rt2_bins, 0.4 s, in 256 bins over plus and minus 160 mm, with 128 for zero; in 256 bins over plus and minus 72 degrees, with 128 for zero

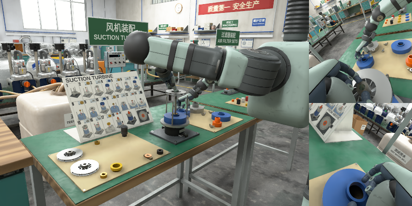R 656 -227 26, -16 39 -91, 92 40 1, 27, tips 13 12 91, 13 66 92, 5 37 62, -8 34 55. L 497 6 203, -28 -32 -91, -73 69 -1, 9, tips 14 -24 91, 15 -53 92, 5 -37 53, -9 -36 47. Base. Camera -164 769 416, 70 -67 -26, -69 -73 1

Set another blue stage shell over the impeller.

0 128 128 128 128 128 128 169 128 128 128 128 128 128 128 128 128 128 128 128 128 128 124 128 129 130 255 128 128 128 128 128 128 128 128 128 128 128 128 128 128 128
